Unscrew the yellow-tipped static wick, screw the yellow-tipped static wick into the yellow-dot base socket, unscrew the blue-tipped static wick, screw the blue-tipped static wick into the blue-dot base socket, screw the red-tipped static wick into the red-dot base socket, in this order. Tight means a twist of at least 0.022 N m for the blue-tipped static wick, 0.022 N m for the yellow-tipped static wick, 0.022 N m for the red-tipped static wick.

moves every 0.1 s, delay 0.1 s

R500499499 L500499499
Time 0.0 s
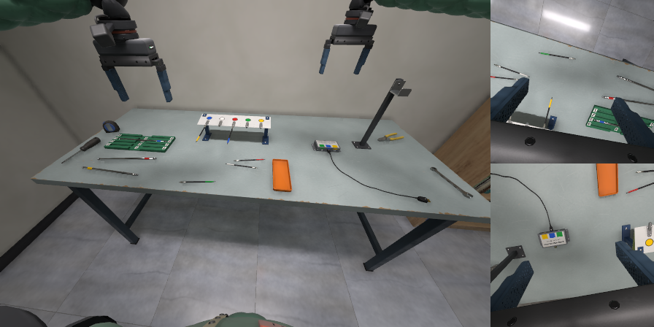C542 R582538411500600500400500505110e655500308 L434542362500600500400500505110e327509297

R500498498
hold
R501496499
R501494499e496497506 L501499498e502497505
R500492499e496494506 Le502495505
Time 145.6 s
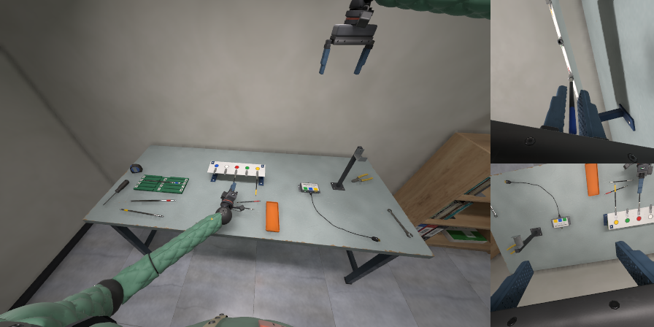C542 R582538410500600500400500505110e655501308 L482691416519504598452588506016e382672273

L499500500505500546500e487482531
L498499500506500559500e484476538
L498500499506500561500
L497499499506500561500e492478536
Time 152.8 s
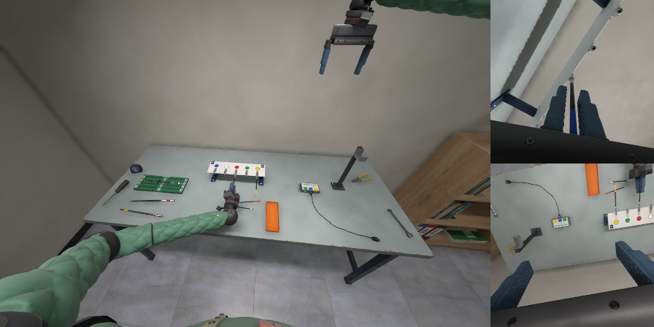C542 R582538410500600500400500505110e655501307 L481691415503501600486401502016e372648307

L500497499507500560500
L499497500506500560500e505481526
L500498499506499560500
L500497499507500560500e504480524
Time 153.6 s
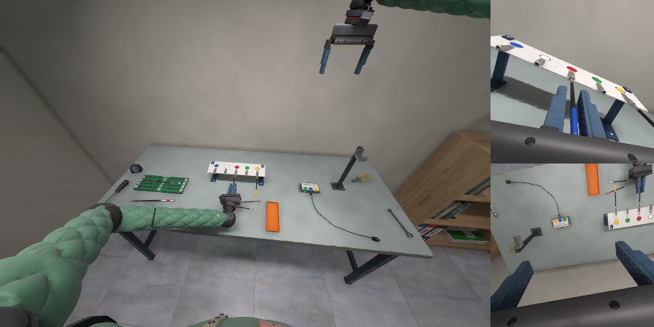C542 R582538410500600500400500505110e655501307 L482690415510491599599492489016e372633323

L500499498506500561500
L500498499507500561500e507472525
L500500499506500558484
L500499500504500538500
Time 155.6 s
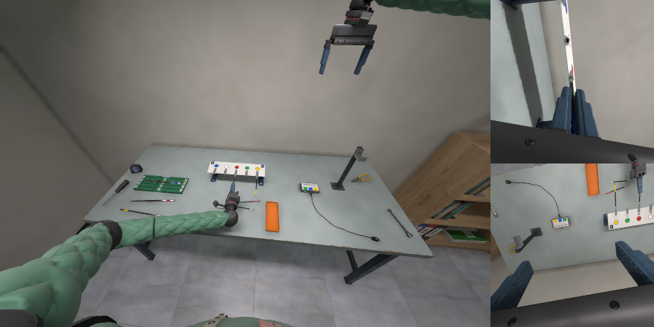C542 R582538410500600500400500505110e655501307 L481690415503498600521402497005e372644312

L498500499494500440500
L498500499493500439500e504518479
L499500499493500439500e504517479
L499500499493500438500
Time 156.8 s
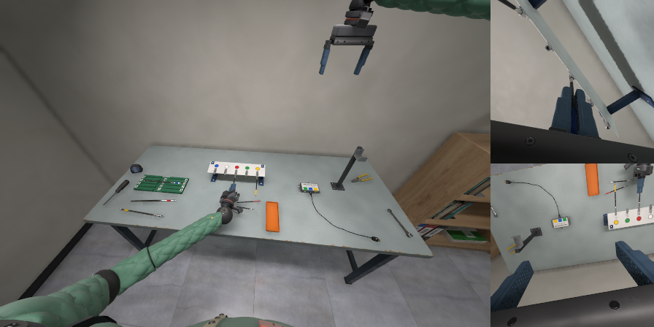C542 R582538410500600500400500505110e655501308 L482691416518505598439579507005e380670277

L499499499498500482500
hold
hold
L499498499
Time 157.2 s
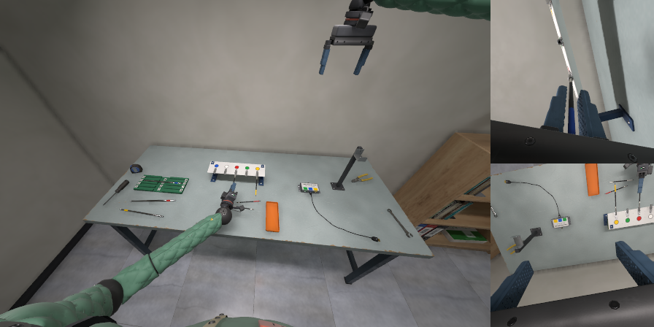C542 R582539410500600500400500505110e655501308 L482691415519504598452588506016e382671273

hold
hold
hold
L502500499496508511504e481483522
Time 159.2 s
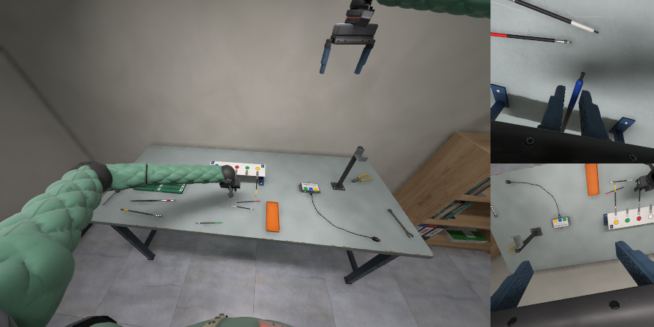C542 R582538409500600500400500505110e655501306 L480698410498598522401496510020e375598345

L492496500482496537500e578486541
L491494505491497540500e582490535
L491493508499498541500e583496528
L494491511503499534500
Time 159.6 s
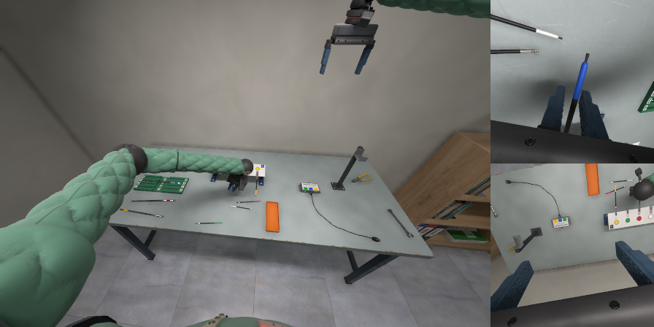C542 R582538409500600500400500505110e655501306 L477697412447585506416447510020e403592359

L497493511503500524494
L497496508501500513500
R496497498
L498498499
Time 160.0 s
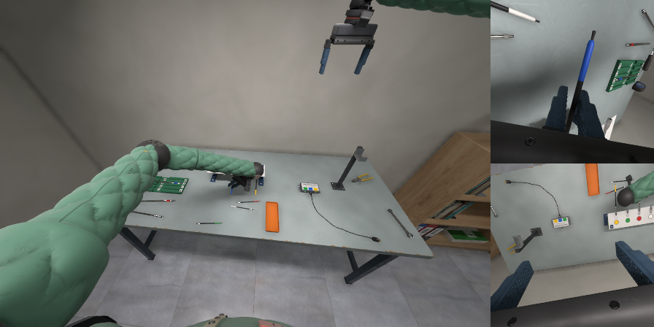C542 R581538409500600500400500505110e654500306 L475696415430571507430429508014e415593361

L499498498501500500486
hold
R500499499
hold
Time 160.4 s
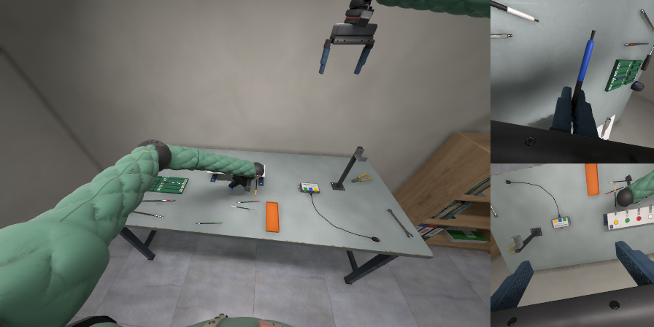C542 R581538409500600500400500505110e655501306 L476696415430571508430429507005e416593361

L500499499500500499500
L501500499499500494500
L502501499499501487500
L503502499498500481500
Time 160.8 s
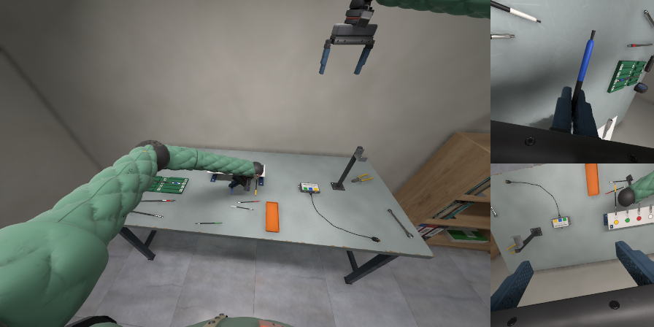C542 R581538409500600500400500505110e655501306 L476696415436576507424435509005e411593361

L504502499498500479500e473504492
R498498498 L504501499498500478500e474505492
L505501498498500476500e470508489
L506501498497500474500e467512485
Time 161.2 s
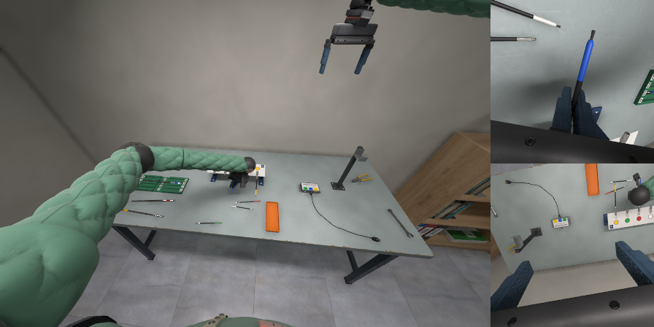C542 R581538409500600500400500505110e655501306 L479697415462592505408462511005e397593357

L506500498497500472500e467515483
L507500498497499471500e467517480
L507499498497499471500
L507498498497500471500
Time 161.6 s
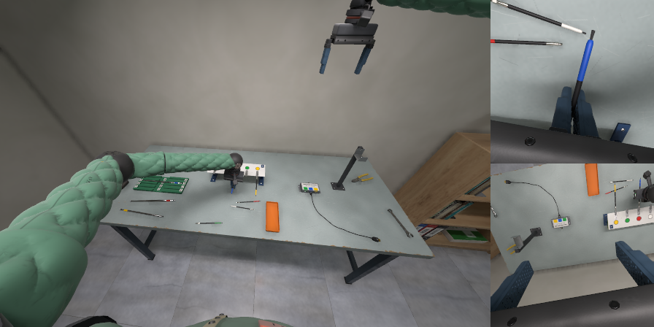C542 R581538409500600500400500505110e655501306 L481698415496600500401496511005e385597351

L507497499497500470500
L507496499497499470500
L506495499497499470500e484529476
L506495498497499470500e489532476
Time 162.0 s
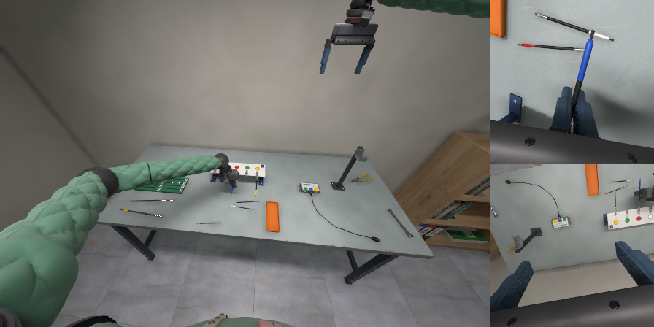C542 R582538409500600500400500505110e656501306 L485697414542591495410542511005e370608337

L506494499497499470500e494535475
L505493499497500471500
L505493499497500471500
R500499498 L504493499497499473500
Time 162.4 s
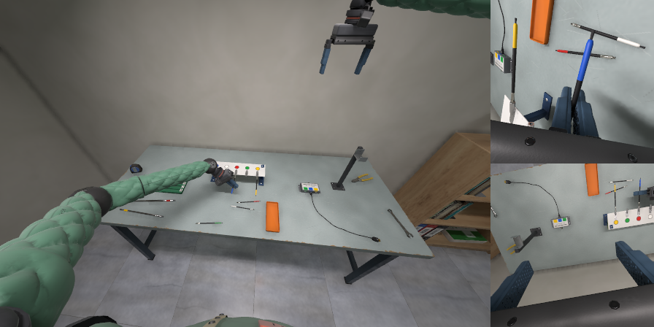C542 R582538409500600500400500505110e656501306 L488696414574566491434575508005e366623326

L503493499497499475500
L502493499498499476500
R499498499 L501493499498500477500
L500493499498500479500e523528491
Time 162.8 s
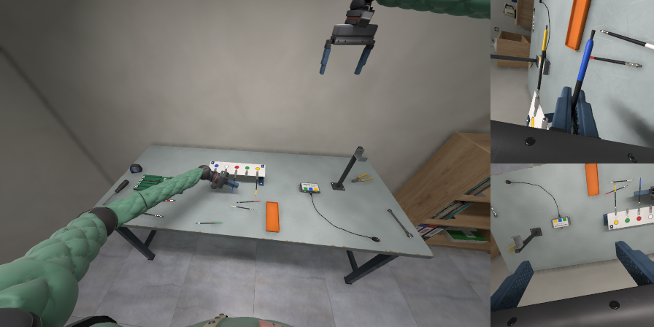C542 R582538409500600500400500505110e656501306 L489693414592537490463593505005e370637317

L500494498498500482500
L500496497499499489500
L500498496499499495500
L499498497
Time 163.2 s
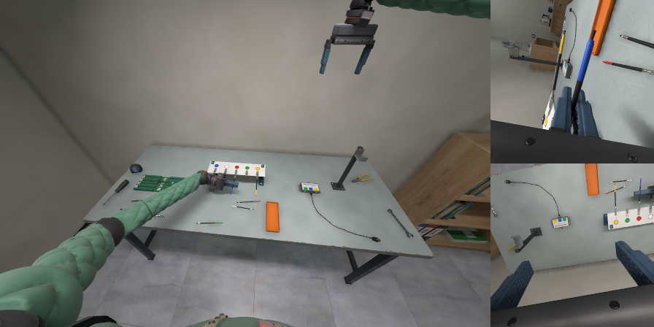C542 R582538409500600500400500505110e656501306 L489692413597521490479598502005e374643313

hold
hold
L498499493
L494499487
L483499486
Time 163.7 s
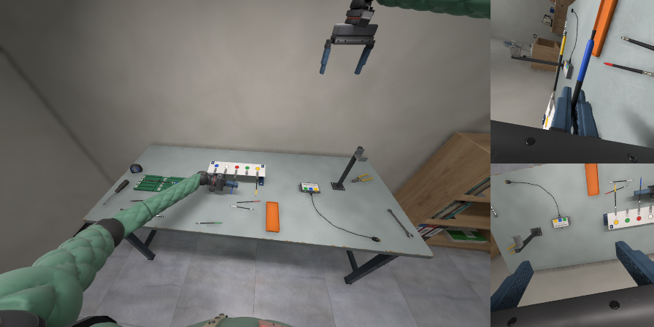C542 R582538409500600500400500505110e656501307 L489692412597521489480598502005e373643313

L472498490
R498498498 L458498494501499500500e485494493
L448498498e483492493
L442498503e485491496
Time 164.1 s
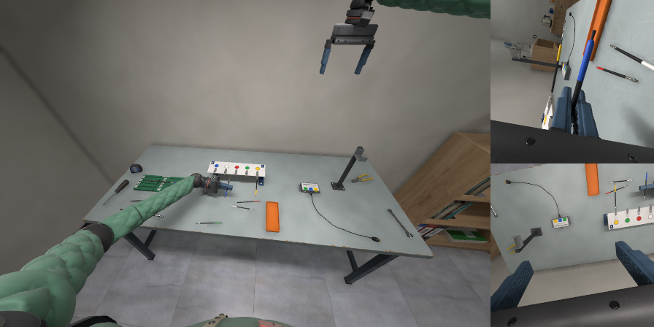C542 R582538409500600500400500505110e656501307 L475692408597521491479598503005e363641306

L448499506e491493500
L460498509e499495506
L474499512500499500500e506497510
R501498498 L488498512
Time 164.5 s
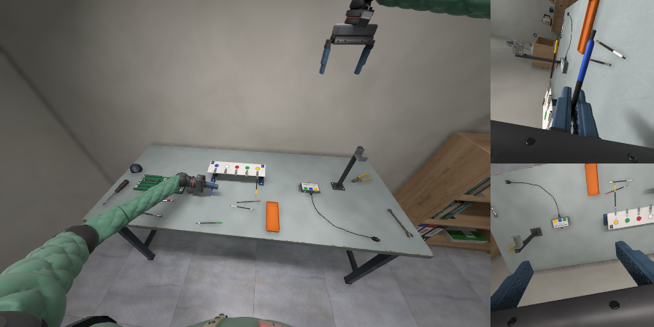C542 R582538410500600500400500505110e656501307 L458692411597521491479598503005e359638304

L496498510
L501498505
hold
L500499499
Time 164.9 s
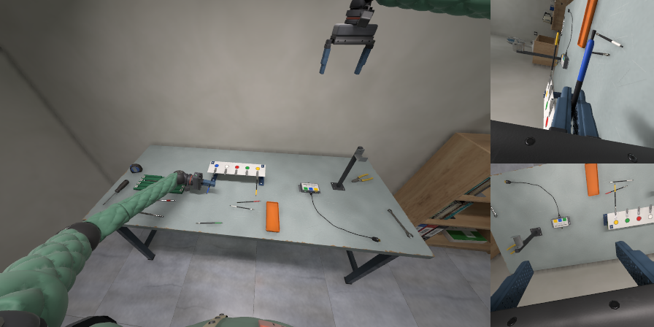C542 R582538409500600500400500505110e656501307 L454692416597521491479598502005e360638307

hold
R499499499
L501499501
R500499499 L502499502
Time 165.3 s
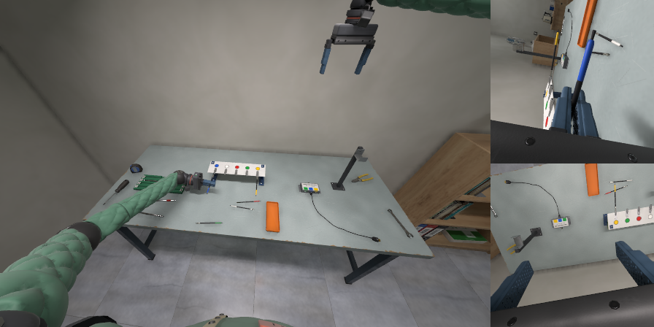C542 R582538410500600500400500505110e656501307 L454692416597521491479598502005e360638307

L502498503
L501498503
L500498502
L500498502
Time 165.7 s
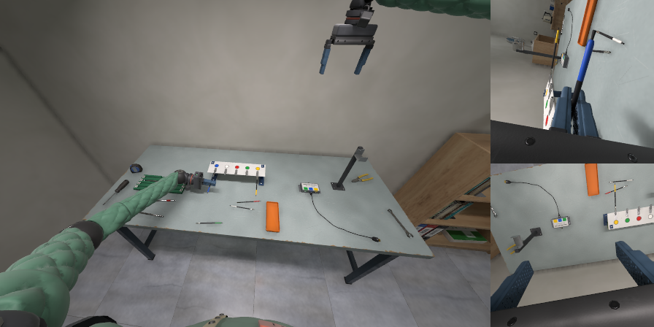C542 R582538410500600500400500505110e656501307 L455692417597521492479598502005e362638308

L500499501501500503500
L500500501501500507500
L499503501502500516500
L498505501503500525500
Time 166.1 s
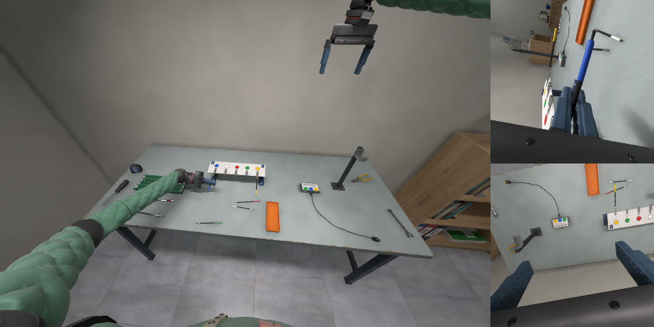C542 R582538410500600500400500505110e656501307 L455693418596527492473596503005e359635310

L496506501504500530500e487465521
L495506501504500530500e490463523
L495505501504500530500
L494505501504500530500
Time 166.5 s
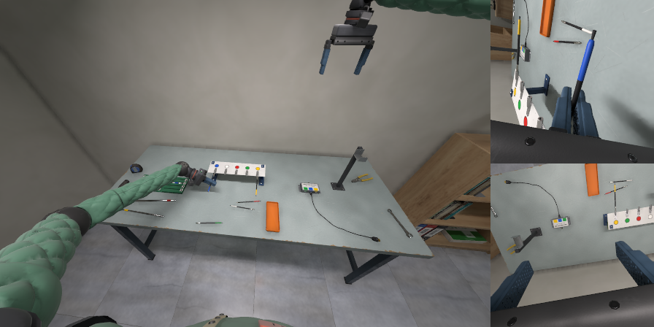C542 R582538410500600500400500505110e656501308 L453696419577564493437577507005e353619317

L494504501504500530500
R500498498 L493504501504500531500
L493503501504501530500
L492502501503501530500e520478531
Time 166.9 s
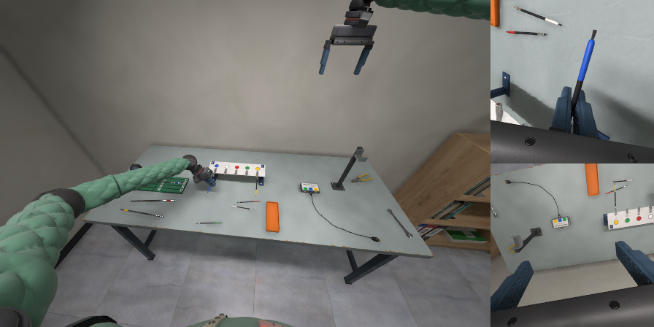C542 R582538410500600500400500505110e656501307 L451698419544590498411544510005e353607325

L492502501503501530500
L492501500503500529500
L494500499502500519500
L497500497
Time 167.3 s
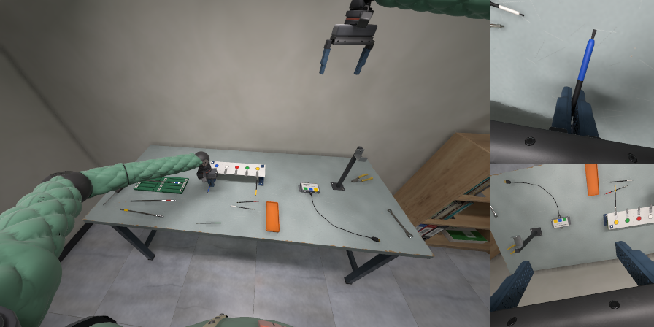C542 R582538410500600500400500505110e655501307 L447698419505600502401505510005e359600334

hold
L498499496
R498497497
L499500496
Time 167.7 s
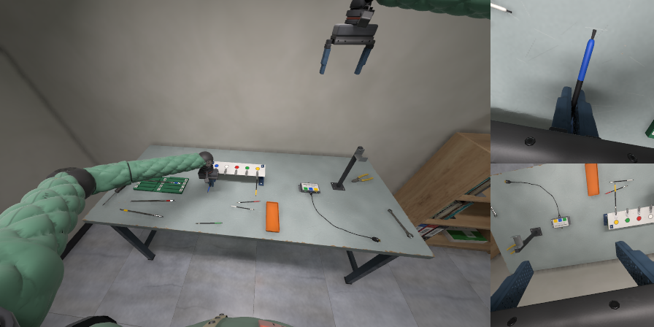C542 R582538409500600500400500505110e656501306 L447698418502600502401502511005e359600333

hold
L499499498
L499499498500500500515
hold
hold
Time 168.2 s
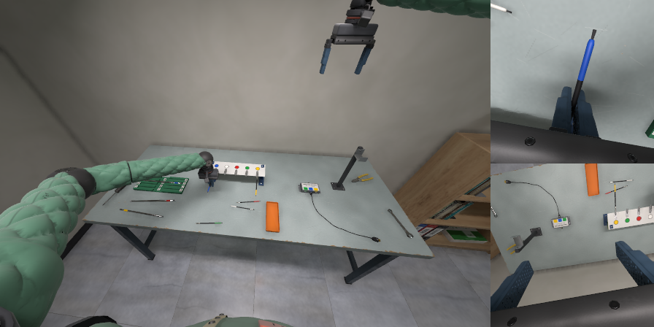C542 R582538409500600500400500505110e656501306 L447698419502600502401502511011e359600334

hold
L500499498500500498500
L503499488499500487500
L504498479500500476500
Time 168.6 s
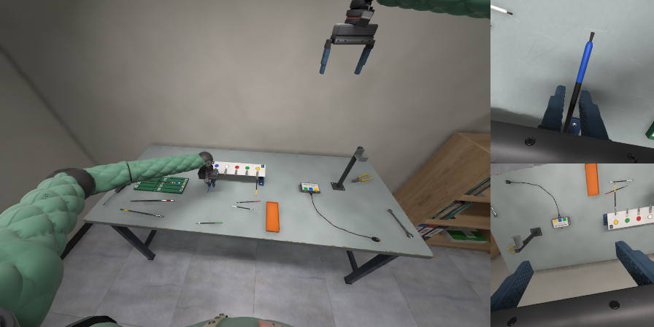C542 R582538409500600500400500505110e656501306 L448698417509600501401509511020e357601331

L501498484512497476500e468513464
R498498497 L501496495527492481500e468512461
L502495502534489485500
L502494503530489488500
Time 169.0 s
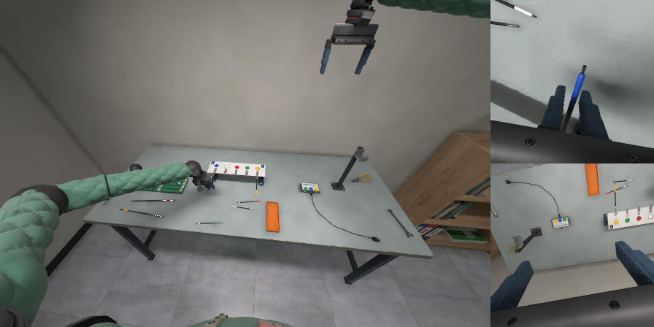C542 R582538409500600500400500505110e656501306 L449698414533591525406531510020e346604319

R501499500 L502495504525490491500
L502496505523491492500
L501496504522491493500e502535473
L500495503522490493500e505536473
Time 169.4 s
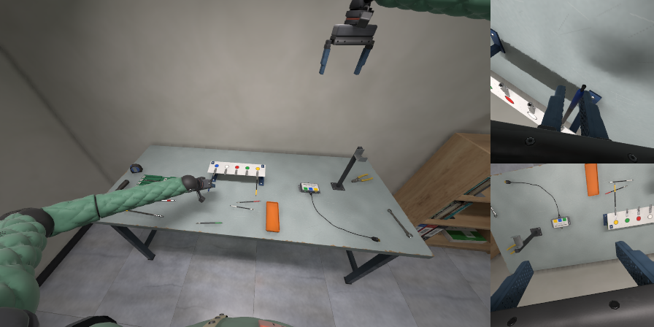C542 R582538410500600500400500505110e656501307 L449696416537569562409540510020e339617302

L500493503522490493500e509540472
L500494502521490493500e514546470
L499494502521489493500e520550468
L499494502521488493500e525551468
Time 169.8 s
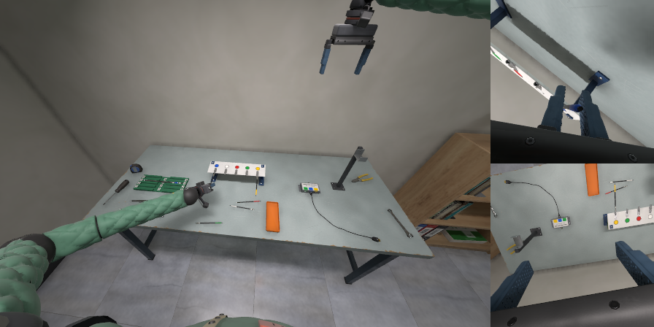C542 R582538410500600500400500505110e656501307 L449694418534548581412546510020e341628292

L499493502522488492500e531553466
L498493502521488491500e539558462
L497494500521487491500e549562459
L497495499517488493480
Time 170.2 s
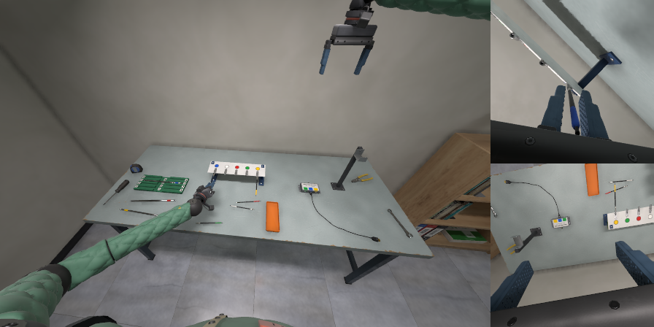C542 R582538410500600500400500505110e656501308 L448692419521516596417554510020e355654273

L498497498
hold
hold
L498499498503499512500
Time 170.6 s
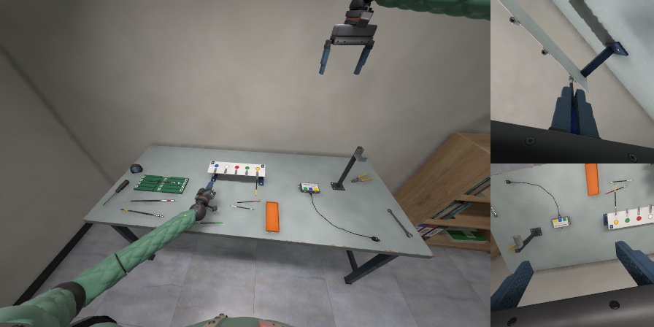C542 R582538410500600500400500505110e655501308 L448691420517508598418556509005e360660269

L498499498505499534500e494489520
R499498498 L498499498507499552500
L498499499508500557500e492481530
L498499499507500558500
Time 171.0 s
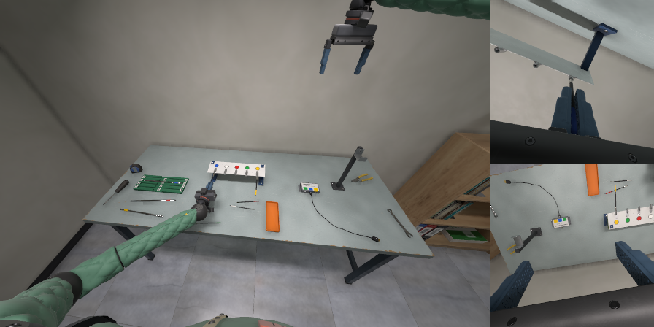C542 R582538410500600500400500505110e655501307 L447691419510509599401497511005e355653277

L498499499507501558500e496484528
L498499499507501559500
L498498499507501559500e499486525
L498498498507501559500
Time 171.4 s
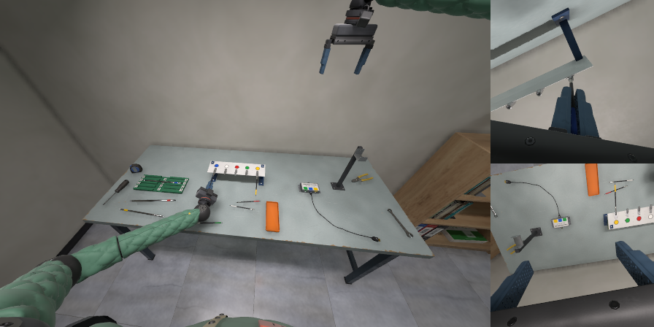C542 R582538410500600500400500505110e655501307 L447691419504507600428431508005e353648284

L498498498507501559500e501486523
L498498498506501558500
L499498498506501559500e501486522
L499498498506501560500
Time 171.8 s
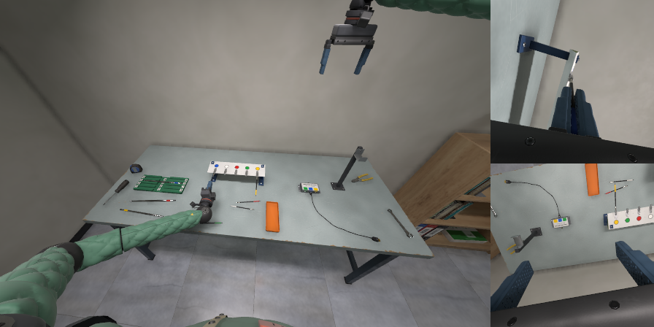C542 R582538410500600500400500505110e655501307 L446690419502500600503400499005e352642292

L499498498505501559500e500486520
L499498498505501559500
L500498498505501558500e500485519
L500498498505500559500
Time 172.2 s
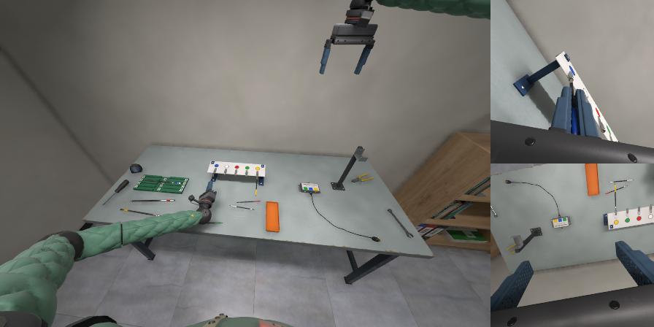C542 R582538410500600500400500505110e655501307 L447690419506492599583444491005e351635300

L500498498505500559500e499483518
L500499498505500559500
L500499498505500559500
L500499498505500559500e499483517
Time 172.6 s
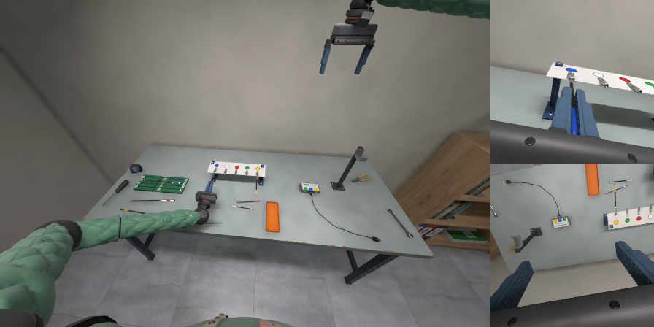C542 R582538409500600500400500505110e656501307 L447690419514490599596526489005e350628305

L500499498505499558500
L500500498505499558500e501482518
L500500498506499558500
L500500498506499559500
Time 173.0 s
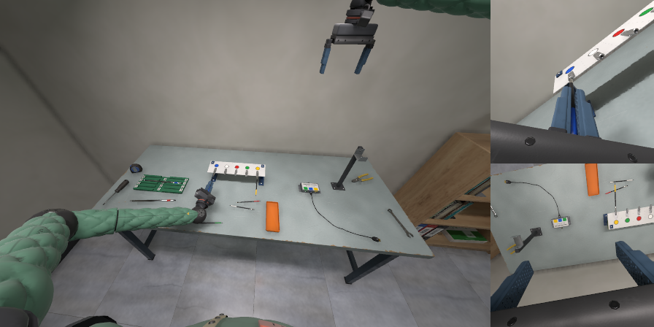C542 R582538410500600500400500505110e656501307 L448690419519496598545589495005e348620311

L500500498506499556500e504483518
L499500498505499547511
L499499498503500525500
L500499498501500507500
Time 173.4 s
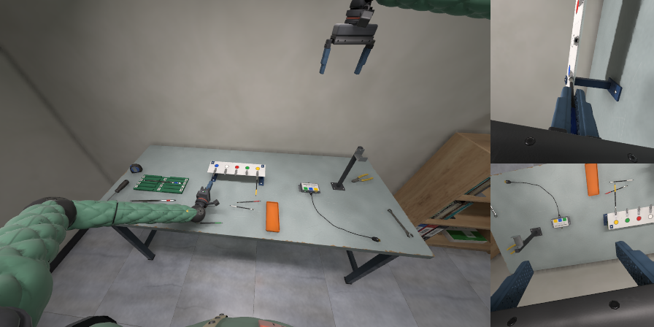C542 R582538410500600500400500505110e656501307 L448691419520501598485599502016e348614316

L500498499
hold
hold
hold
hold
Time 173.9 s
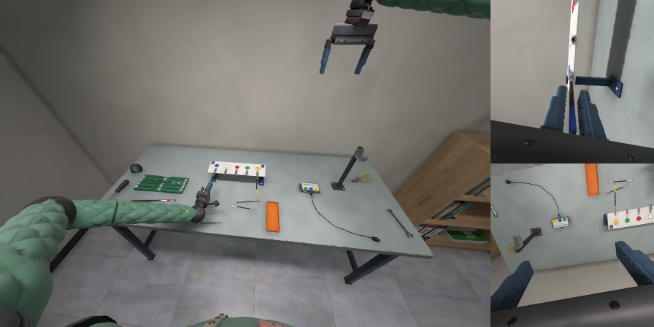C542 R582538410500600500400500505110e656501307 L448691419520501598484599502016e348614316

hold
L501498499
hold
hold
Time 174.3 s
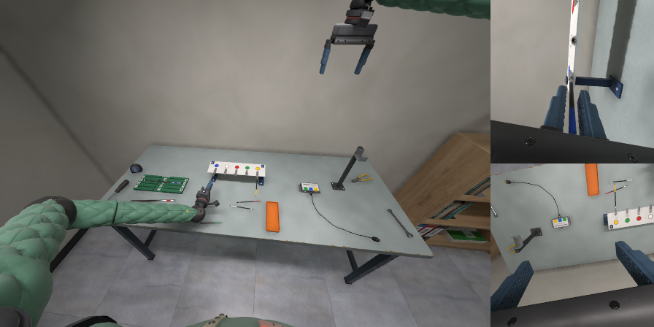C542 R582538410500600500400500505110e656501307 L448690419520501598485599502016e348614316

hold
L500498499497500477500
L500498499495500454500e505518492
L499498499494500442500
L500497499494500442500
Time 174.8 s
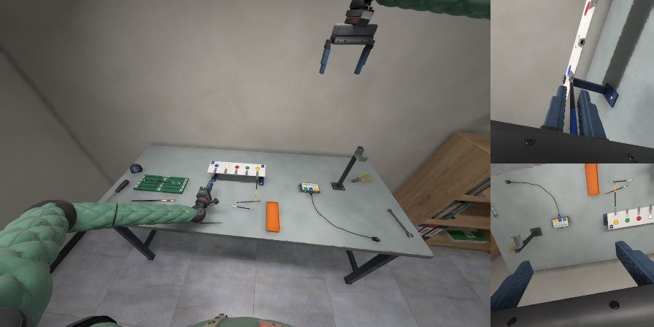C542 R582538410500600500400500505110e656501307 L448690419519498598525597497016e348619312

L499498498494500441500e508522490
L499498498494500441500
L499497500495500442500
L499499499494500441500e510521490
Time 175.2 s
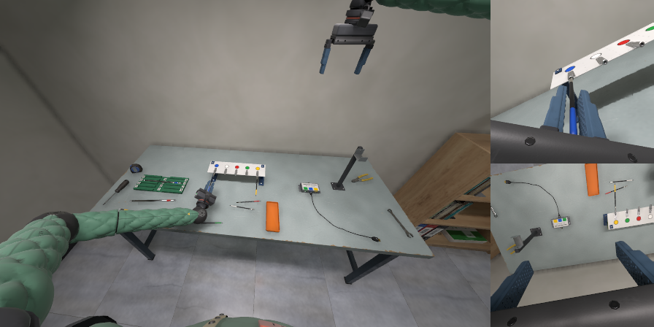C542 R582538410500600500400500505110e656501307 L448690419515492599588546490016e349627306

L499499499494499442500
L499498499494499442500e509518492
L499499498494500441500
L498498499495500441500
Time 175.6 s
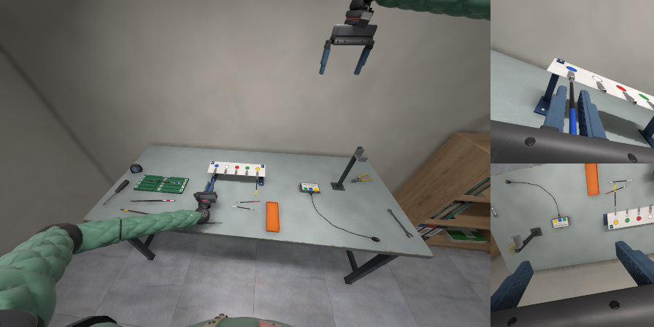C542 R582538410500600500400500505110e656501307 L447690419508492599593465490016e351634301

L498500499494500441500e508517489
L499500499494500442500
L500499499494500442500e507514489
L500500498494500443500
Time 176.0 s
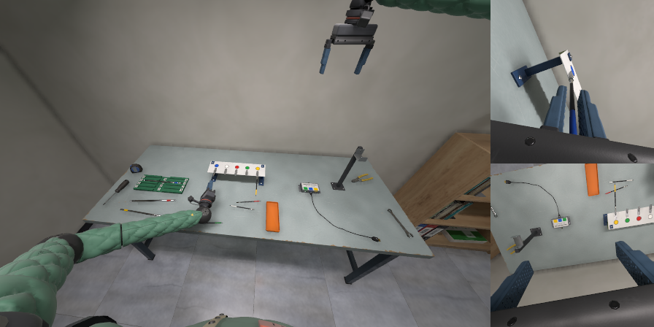C542 R582538410500600500400500505110e656501307 L447690420503497600536407496016e352640295

L499500499494499442500e506514488
L500501498494500442500
L501499499494500441500e506515486
L500499499494500441500
